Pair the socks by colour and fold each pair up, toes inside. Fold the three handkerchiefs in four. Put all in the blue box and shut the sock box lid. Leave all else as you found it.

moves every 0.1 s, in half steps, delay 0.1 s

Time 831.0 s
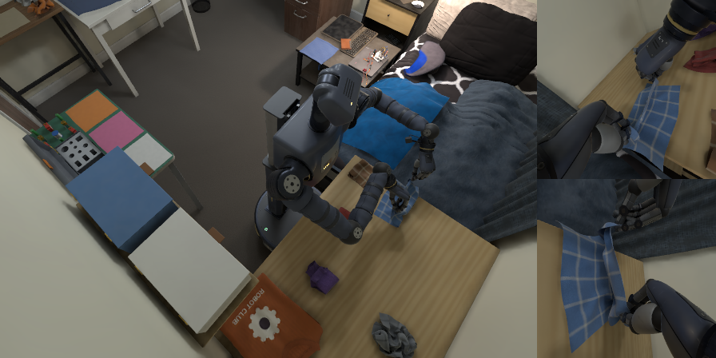C565 R637812359498584445600500496000t514546623i522551626m505551626r487547622l472549610e570769317 L664810397485598488483510598000t516444619i521438628m505457620r488452622l473451609e619773486

hold
hold
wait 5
R497502500501500496500e491512498 L499502502496498499500
R495506503501500490500e484522500 L496508505491498498500
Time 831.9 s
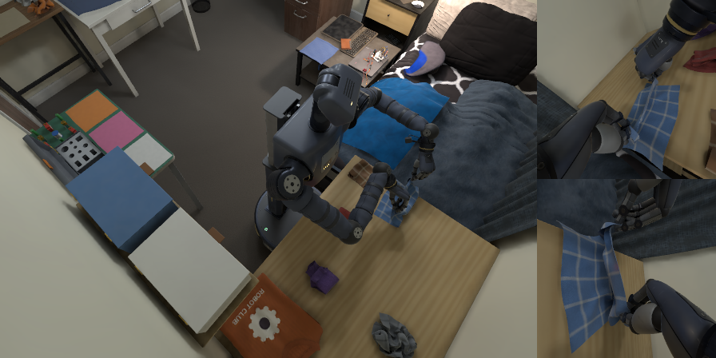C565 R637812359498584445600500496000t514546623i522551626m505551626r487547622l472549610e570769317 L664810397485598487483510598000t516444619i521438628m505457620r488452622l473451609e619773486

R490510505500500487500 L491512508489498498500
R489512506502500486500e476528500 L491512508487496497500
R488514505502502483500e468538504 L491514508484496497500
R486514507501502480500e462542507 L489516509483498496500
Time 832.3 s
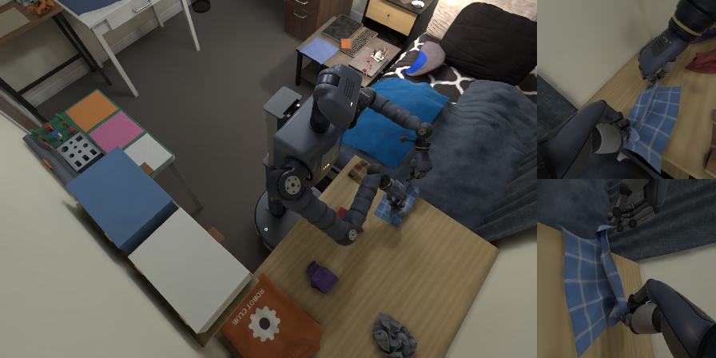C565 R636815360506584447599490496000t514546623i522551626m505551626r487547622l472549610e566774317 L663812398487597478481519596000t516444619i521438628m505457620r488452622l473451609e613775489

R486514507501502480500e461540509 L488518511483498496500
R488514505501502480500e461538509 L488518511484496497500
R489514506500502482500e465534507 L492516509486496498500
R490514505502502483500e471528506 L493514508487496497500
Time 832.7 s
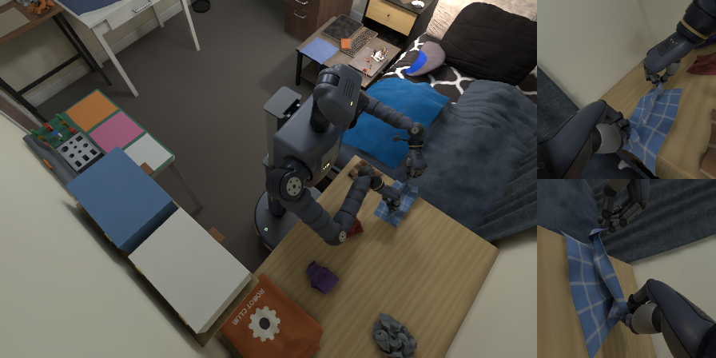C565 R633818361518583447597475494000t514546623i522551626m505551626r487547622l472549610e558783319 L660816400491593465479532592000t516444619i521438628m505457620r488452622l473451609e603779490

R492512503502500486500e474522506 L493512508487496497500
R492508503501500490500e478518505 L492510506491498498500
R495504503500500494500e488510505 L496506502496500499500
hold
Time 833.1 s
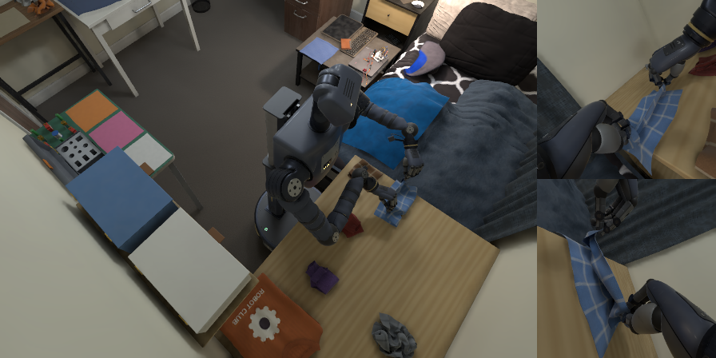C565 R632820362526581448594466494000t514546623i522551626m505551626r487547622l472549610e552789321 L659818401493590458478540589000t516444619i521438628m505457620r488452622l473451609e596783489

L500500500
hold
hold
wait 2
L500498497
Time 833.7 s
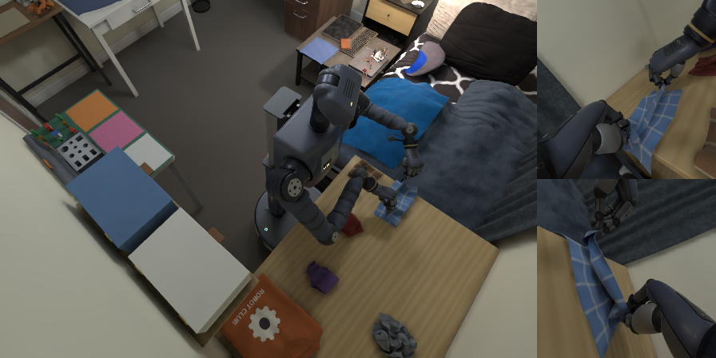C565 R632820362526581448594466494000t514546623i522551626m505551626r487547622l472549610e552789321 L659818401493590458478540589000t516444619i521438628m505457620r488452622l473451609e596783489

hold
hold
hold
R497502500503500497500 L499502502497498500500
R494504500504500493500 L496506505496498499500
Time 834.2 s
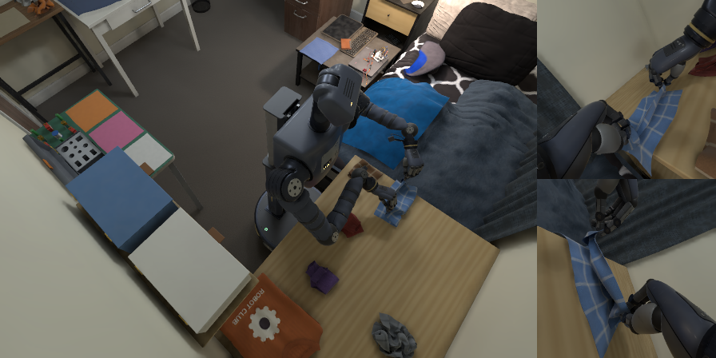C565 R632820362526581448594466494000t514546623i522551626m505551626r487547622l472549610e552789321 L659818400493590458478540589000t516444619i521438628m505457620r488452622l473451609e596783489

R492504501505502491500 L493506505494498498500
R490504502506502490500 L493506505491496498500
R489506504508500488500 L495508506491496498500
R489508504508500488500m500489494 L495510506491496498500
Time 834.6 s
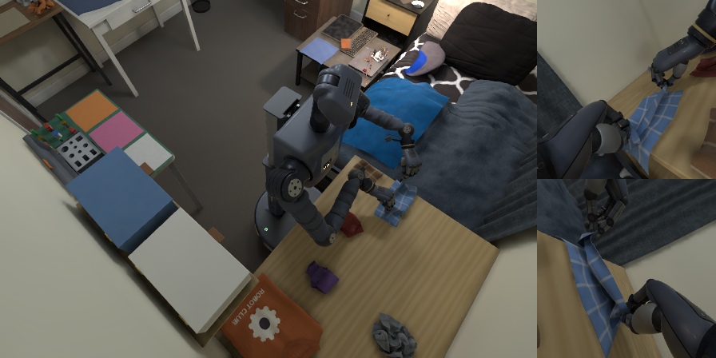C565 R630821363533581452591458491000t513546623i522551626m505551626r487547622l472549610e548791320 L658820402496588452476546586000t516444619i520438628m505457620r488452622l473451609e591785488

R487508502506502487500 L495508506491496498500
R490506502506502487500 L495508506491498498500
R492504503505500491500 L496506505493498496500
R493504502504500493500 L495506503494498498500
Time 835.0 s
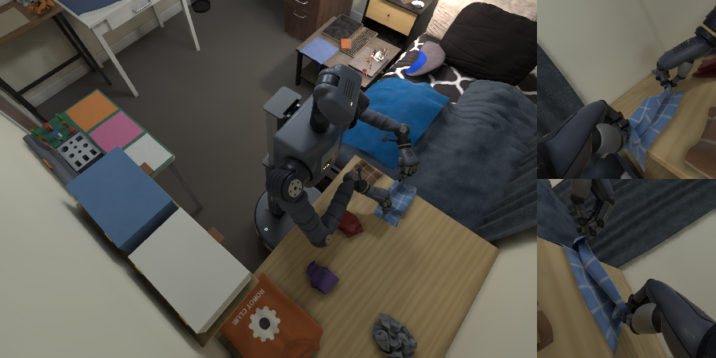C565 R628822364539581455587452488000t512546623i522551626m502550626r487547622l472549610e545792319 L657821403498585447476551582000t516444619i521438628m505457620r488452622l473451609e587787487

hold
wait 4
R498500499
Rt506525486i497481491m503492495r500501500l500501500 Lt502486491i499523491m500498501r500499500l500499500
Rt505511494i499493496m502499497r500507500l500505500 Lt500501499i500513495m499491503r500494500l499494501
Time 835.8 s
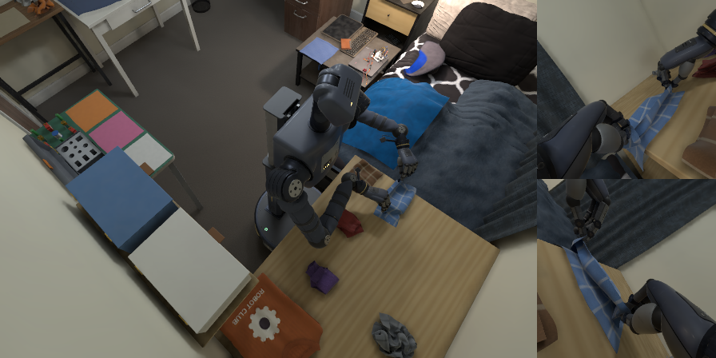C565 R628823364541580456586450488000t512546623i522551626m502550626r487547622l472549610e544793319 L656822403499584445475553581000t516444619i520438628m505457620r488452622l473451609e585788486

R500500500t503493500i499507499m501508499r500512500l500512500 Lt499518504i501501499m499488504r500488500l499490501
Rt502486501i499508499m500511500l500513500 Lt499524505i501498499m499483505r500490500l500489500
Rt503484503i499511500m500510501r500509500 Lt498525506i500499498r500492500
Rt501489502m501506501 Lt499514503m500493502r500495500l501494499
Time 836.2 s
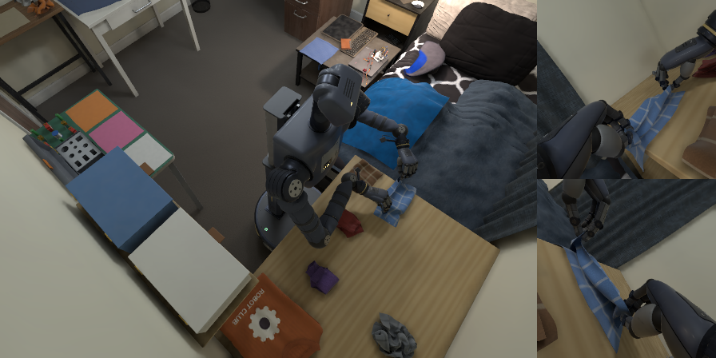C565 R628823364541580456586450488001t514540623i521556625m503557625r487558621l472560610e544793319 L656822403499584445475553581000t516457622i521439626m504446623r488442622l472441610e585788486

Rt500497500i500503500m501501500 Lt500503501m500497501r500497500l500497500
Ri500499500
Rt500496500i500504500m500504500r500505500l500506500 Lt500503500i500495501m500494500r500495500l500495500
Ll500495500
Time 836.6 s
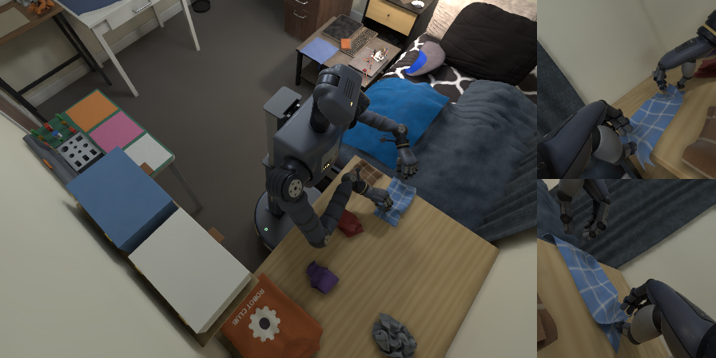C565 R628823364541580456586450488016t515531624i521562625m504562625r487563621l472564609e544793319 L656822403499584445475553581016t515469625i521438625m504438625r488437622l472436609e585788486

hold
Rt500499500i500501500 Lm500499500
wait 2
Rt500495500i500504500m500505500r500504500l501504500 Lt500504500i500495500m500496500r500495500l500495500
hold
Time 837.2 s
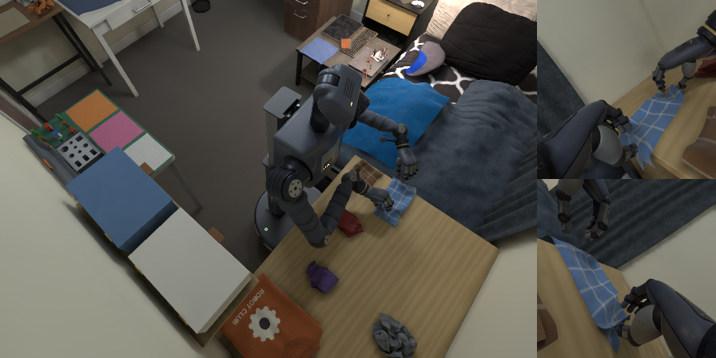C565 R628823364541580456586450488025t515527624i521567625m504567625r487568621l472570609e544793319 L656822403499584445475553581025t515473625i521433626m504433625r488433622l472431609e585788486

Rl500503500
hold
Lm500499500
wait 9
R491500495 L502494501t500504500i500497500m500497500r500497500l500497500
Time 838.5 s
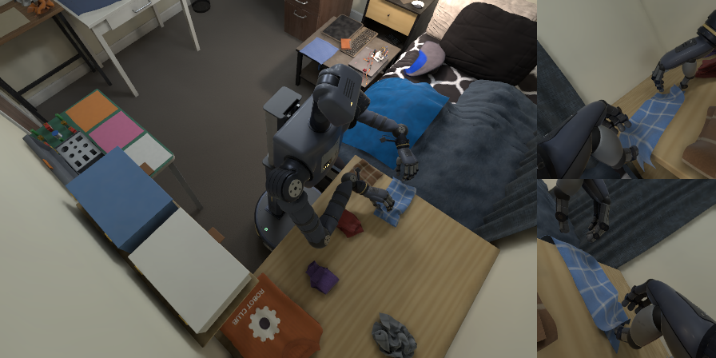C565 R628823364541580456586450488034t515522624i521571625m504572626r487571621l472573610e544793319 L656822403499584445475553581034t515477625i521429626m504428625r487428622l472426609e585788486

R484500488 L502488501
R479500485 L502484501
R476500482e485496477 L502482501
R475498483 L503480500
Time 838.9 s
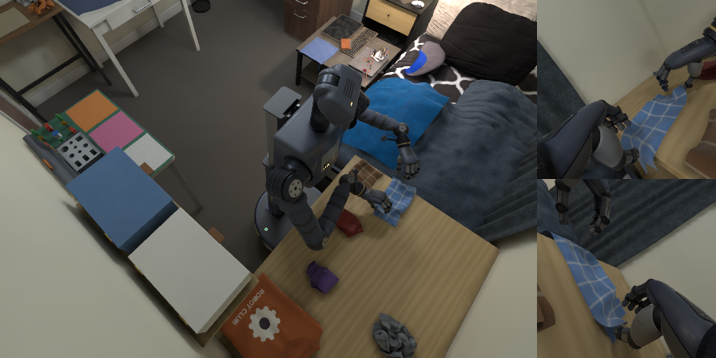C565 R623823361541580456586450488034t515522624i521571625m504572625r487571621l472573610e541792315 L657819403499584445475553581040t515481625i521426626m504426625r487425622l472423609e586787487

R476498482t500497500i500503500m500503500r500504500l500503500 L504480498t500502500i500497500m500498500r500498500l500497500
R479498482503498503500 L504480498500504500500t500505500i500495500m500495500r500495500l500495500
R483494480506496505500i500503500 L504480498501510498500
R490486481509492508500 L507480495503518497500
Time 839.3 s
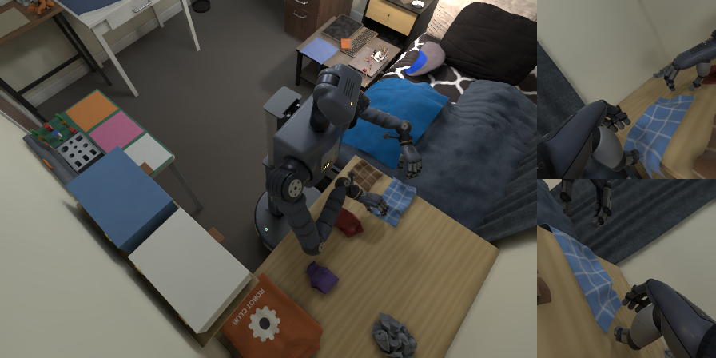C565 R619822357540582459587452488039t515520624i521574625m504574626r487575622l472576610e536792310 L658814403498584446479552582048t515485625i521422626m504421625r487421622l472419609e589786488

R494478482513490509500 L509482492505524497500
R494470482515488510500 L513482490507528495500
R494464482514486512500e495472454 L513482490505528494500
R497462482514486512500e498468453 L512484489505528494500
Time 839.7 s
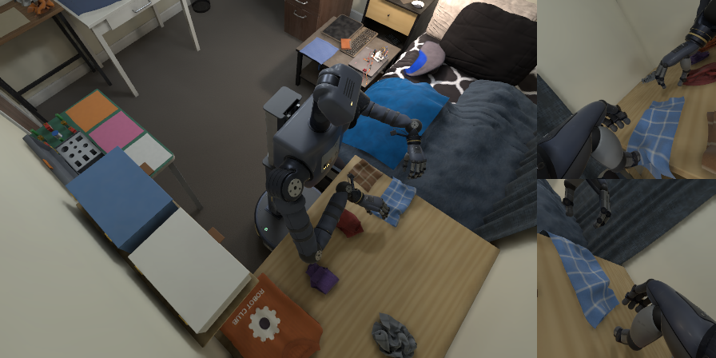C565 R617816353537588471591460492040t515519624i521575625m504575626r487575622l472576610e534787300 L660811401490586451497549587050t514486625i521421626m504421625r487420622l472418609e601783487

R499462480516488512500t500496500i500504500m500504500r500504500l500505500e497466455 L512486489507530495500
R498462477514488512500t500495500i500505500m500505500r500505500l500506500 L512488492504528495500
R498466477511488512500 L511490494501526496500
R501468477511488512500 L509492492498524496500
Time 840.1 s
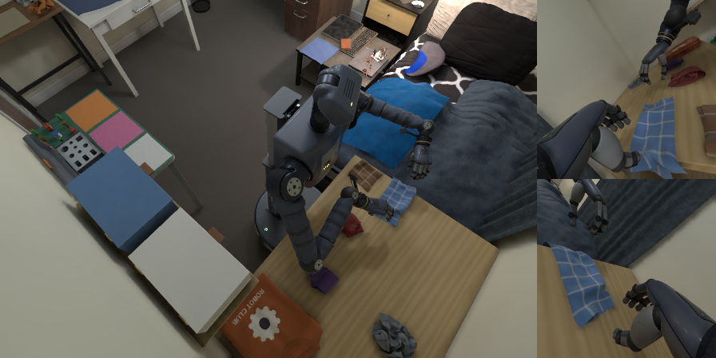C565 R617809350531593482594467496048t515516624i521578625m504579626r487579622l472581610e533781293 L662808400484588455516547587050t514486625i521421626m504421625r487420622l472418609e610781485

R501470474511488512500 L508492491498524496500
R502470473510488513500 L508494491500522497500
R505472473508488512500 L508494491500520497500
R507474474508488509500 L505496491498520496500
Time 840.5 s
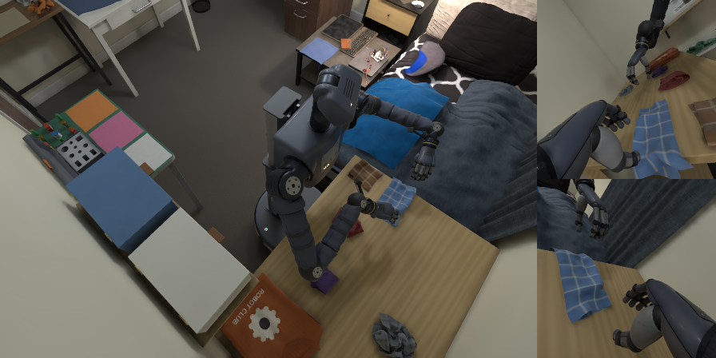C565 R617803345523597492597477503050t515515624i521579625m504579626r487580621l472582610e532773285 L664807398479588458532547583050t514486625i521421626m504421625r487420622l472418609e619779480

R507474474508490509500 L504496493498520496500
R505476475508492509500 L504498493500516497500
R505480475506492508500 L505498494500514497500
R505484478505494507500e496468480 L504498495498514499500
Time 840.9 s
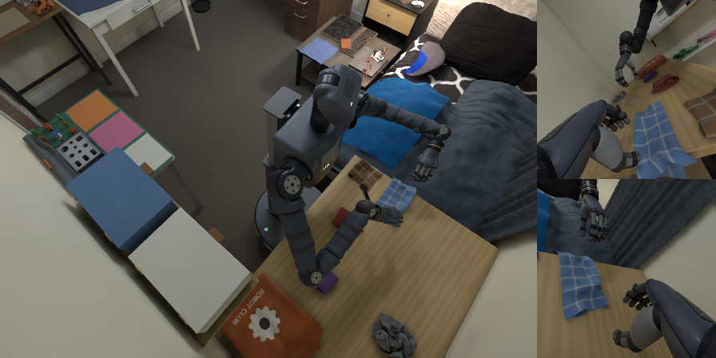C565 R618798340517599499598483509050t515515624i521579625m504579626r487580621l472582610e531765279 L665806396476589460544546577050t514486625i521421626m504421625r487420622l472418609e624779475

R506486484505496504500 L503498497498510499500
R502494491503498503500 L501500498
R500498497 L498500499501502498500
hold
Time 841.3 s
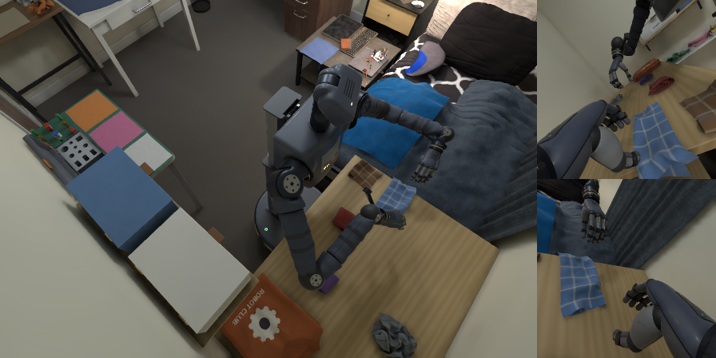C565 R619795337514599502598486512050t515515624i521579625m504579626r487580621l472582610e531760276 L665806396474588461549547574050t514486625i521421626m504421625r487420622l472418609e627778472

L500500500
Lt501501500i500499500m500499500r500499500l500499500
L500508503499500502500
L499518507497500503500
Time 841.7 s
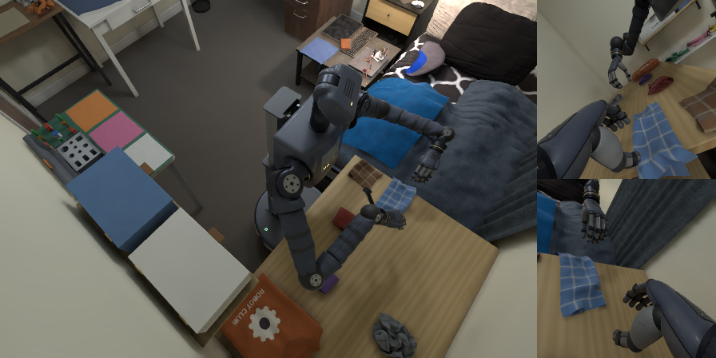C565 R619795337514599502598486511050t515515624i521579625m504579626r487580621l472582610e531760276 L665807396474589461549547573051t515486625i521420626m504420625r487420622l472418609e627778471

L498524509496502502500
L499530507496502502500
L499534507495502503500
L498538509495502503500
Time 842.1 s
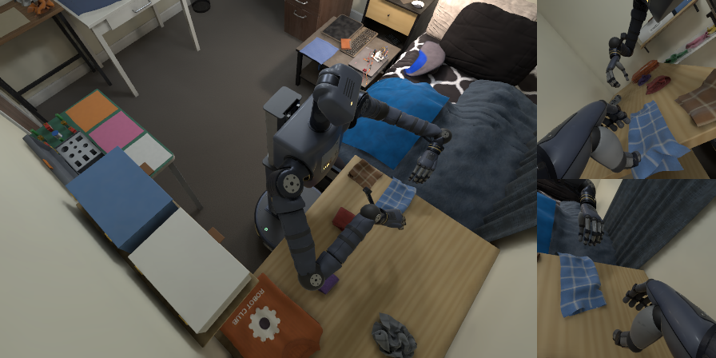C565 R619795337514599502598486511050t515515624i521579625m504579626r487580621l472582610e531760276 L665813398471586459549550571052t515486625i521420626m504420625r487419622l472418609e626780470

L498540509496502505500
L499542507496502505500
L499542504493502505500
L500542503495502503500
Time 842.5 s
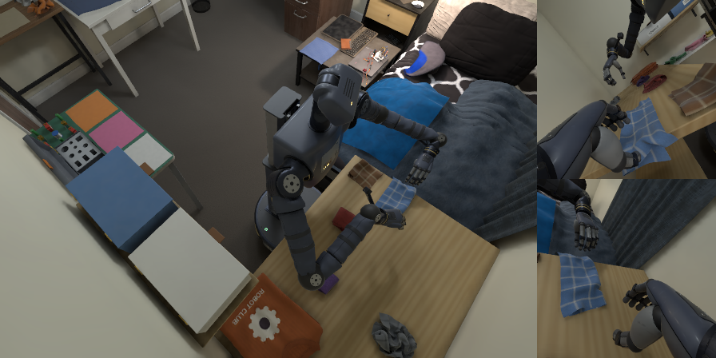C565 R619795337514599502598486511050t515515624i521579625m504579626r487580621l472582610e531760276 L664821399468584456549554569052t515486625i521420626m504420625r487419622l472418609e625782468

L499540502496502502500
L500538500
L498536499500500500500
L498532499
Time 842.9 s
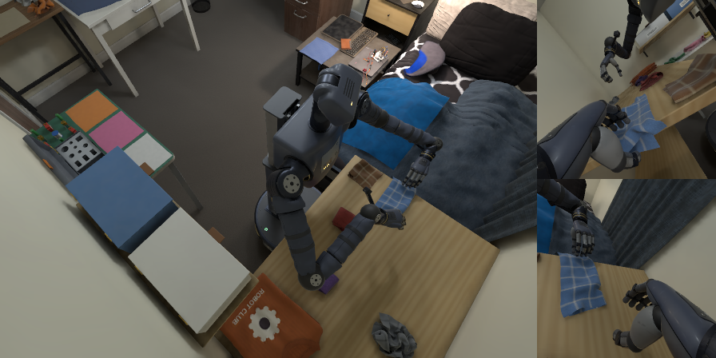C565 R619795337514599502598486511050t515515624i521579625m504579626r487580621l472582610e531760276 L664831399466582454548557566052t515486625i521420626m504420625r487419622l472418609e626784462

L498526499
L498520499
L500510500
L500504500
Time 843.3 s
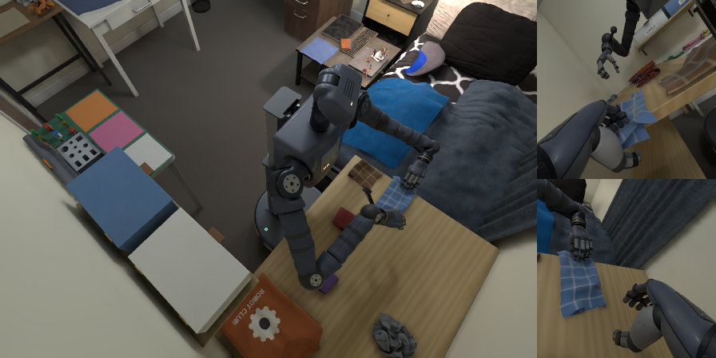C565 R619795337514599502598486511050t515515624i521579625m504579626r487580621l472582610e531760276 L664835399466582454548557566052t515486625i522419626m504419625r487419622l472418609e626785460

hold
hold
Li499501500
Li499501500
Li499501499
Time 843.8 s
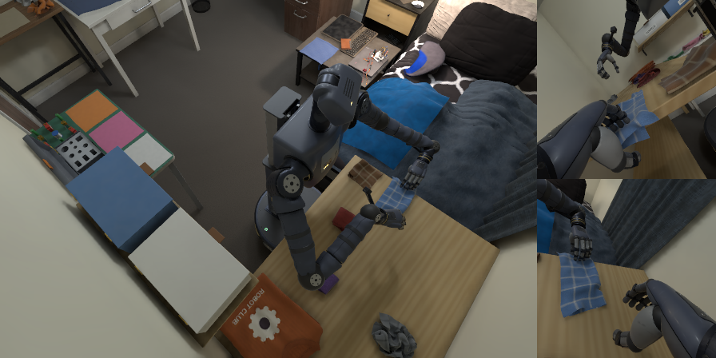C565 R619795337514599502598486511050t515515624i521579625m504579626r487580621l472582610e531760276 L664835399466582454549557566053t515486625i521419626m504419625r487419622l472418609e626785460

Lm500501500
hold
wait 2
L497502497m501502500
L495502493t500499499m500501500r500503500l500502500
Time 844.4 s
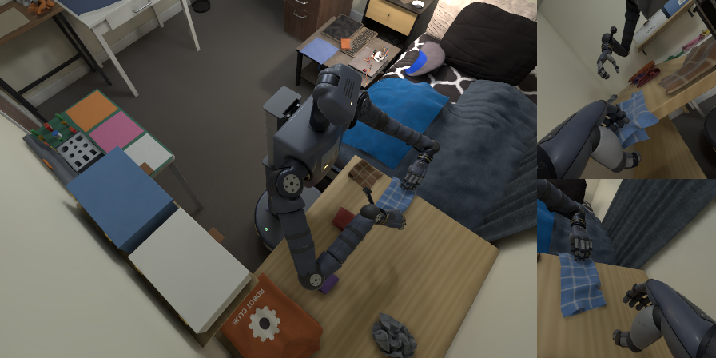C565 R619795337514599502598486511050t515515624i521579625m504579626r487580621l472582610e531760276 L664835399467582454549557566052t515486625i520420625m504419625r487419622l472418609e626785460

L492502491t500494499i500503500m500502500r500505500l500505500
L491500489t500497500i501503501m500503501r500503500l500503500e496502507
L489500488t500494500i500503500m500502500r500503500l500503500
L491500489t501483497i500509499m500505499r500503500l500503500
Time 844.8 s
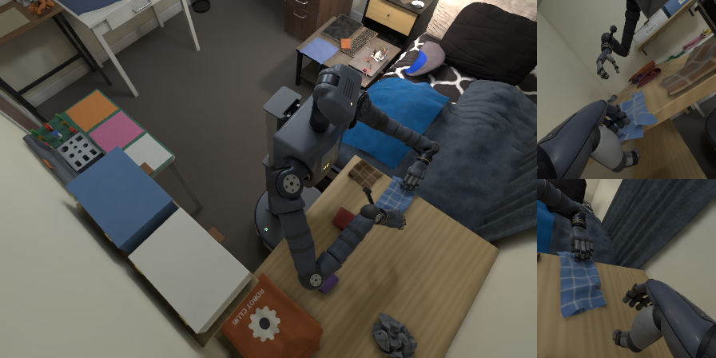C565 R619795337514599502598486511050t515515624i521579625m504579626r487580621l472582610e531760276 L662835397467582454548557566046t515483624i521422625m504421625r487423622l472421609e625785460

Lt500497500i500502500m500502500
Lt499506501r500498500l500498500
R500500500 Li500498501m500500501
hold
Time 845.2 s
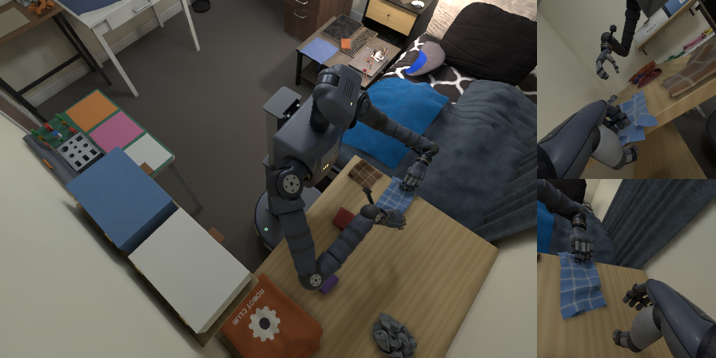C565 R619795337514599502598486511050t515515624i521579625m504579626r487580621l472582610e531760276 L662834396467582454548557566043t515481625i521424625m504423625r487424622l472422609e625786461

Lt500502500
hold
Lt500497500i500502500m500503500r500502500l500501500
L497502497t501495499i500503499m500502499r500506500l500506500
L495500496t500499500i500502500m500501500r500502500l500501500
L495500496t500497500i500505500m500505500r500504500l501504500
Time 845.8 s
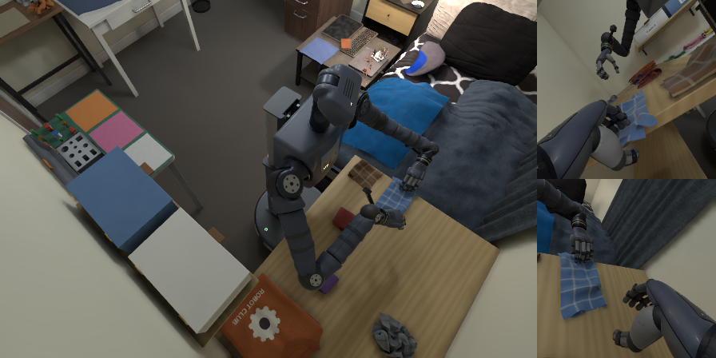C565 R619795337514599502598486511050t515515624i521579625m504579626r487580621l472582610e531760276 L661834396467582454548557566041t515480624i521424625m504424625r487425622l472423609e625786461

L497498497t500497500r500504500l501504500
L498498499t500496500i500505500m500505500r500505500
L502498501t500496500i500506500m500505500r500505500l500505500
L503496503t500496500i500506500m500505500r500505500l500505500
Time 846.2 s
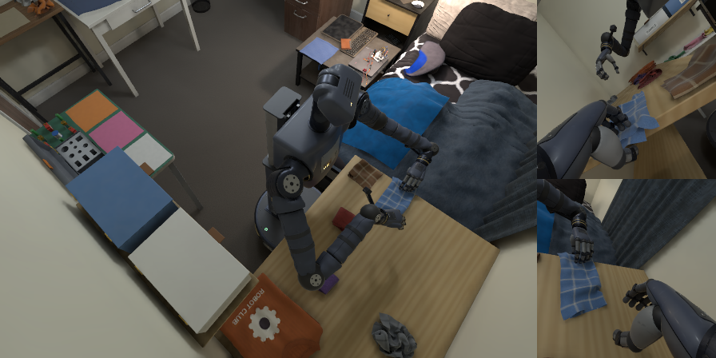C565 R618795337514599502598486511050t515515624i521579625m504579626r487580621l472582610e531760276 L661834395467582454548557566033t515476624i521429626m504428626r487431622l473429609e624786461

L503496505t500496500i500506500m500506500r500505500l500505500
L505494507t500496500i500507500m500506500r500504500l500505500
L505492507t500496500i500507500m500506500r500504500l500505500
L503488503t500496500i500508499m500506499r500506500l500505500
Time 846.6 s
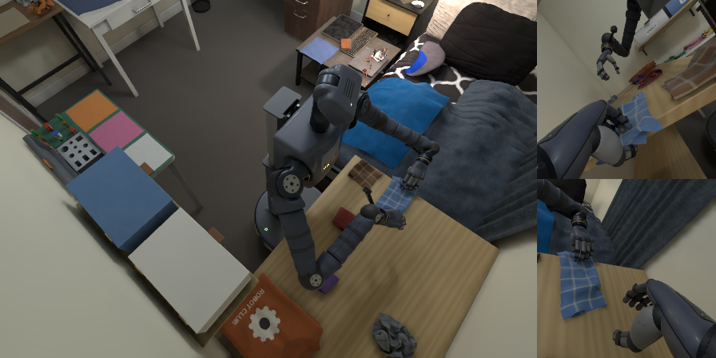C565 R619795337514599502598486511050t515515624i521579625m504579626r487580621l472582610e531760276 L662833396467582454548557567023t515472624i521434626m504433626r487437622l473434609e625786462

L502484501t500496500i500507499m500506499r500506500l500505500
L500486500t500496500i500506500m500505500r500506500l500505500
L500492500t500496500i500505500m500504500r500506500l500506500
Lt500495500i500505500m500505500r500506500l500506500
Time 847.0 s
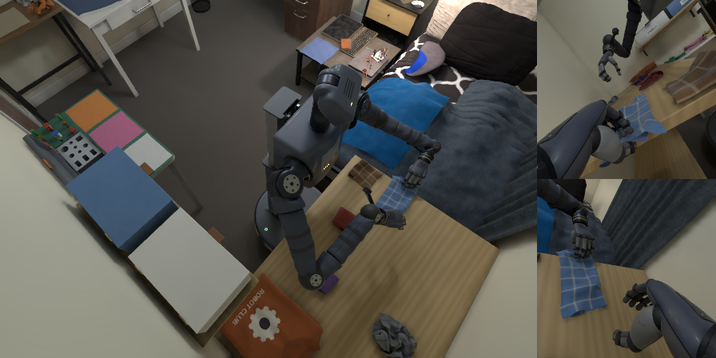C565 R619795337514599502598486511050t515515624i521579625m504579626r487580621l472582610e531760276 L662830396467582454549557567010t515467624i521443626m504441625r487444622l472441609e625785463

Lt499495500i500506500m500505500r500506500l500506500
Lt499495500i500506499m500505500r500506499l500506500
Lt500495500i500506499m500505500
Lt500493500m500506500
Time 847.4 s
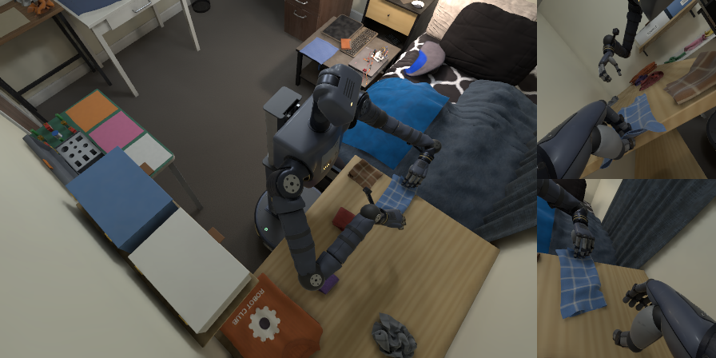C565 R619795337514599502598486511050t515515624i521579625m504579626r487580621l472582610e531760276 L662830396467582454548557567000t515463625i521449626m504447626r487452622l472450610e625785463

Lt500495499m500506499
Lt501485495i499508497m500504497
Lt503471488i498515494m501508495
Lt505460480i497520490m501510494
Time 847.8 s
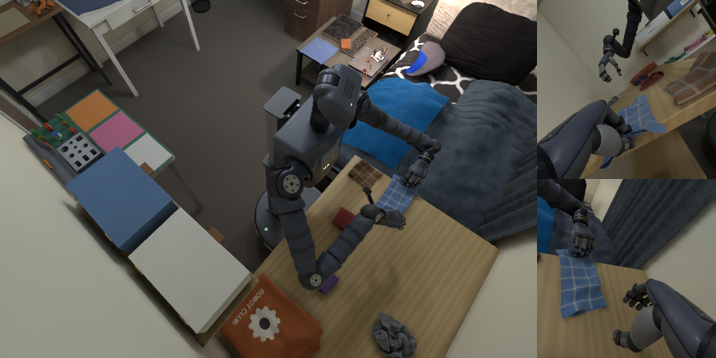C565 R619795337514599502598486511050t515515624i521579625m504579626r487580621l472582610e531760276 L662829396467582454548557567000t515464626i521450625m504449626r487453621l472451610e625785463

Lt505460480i497521490m501511494
hold
hold
hold
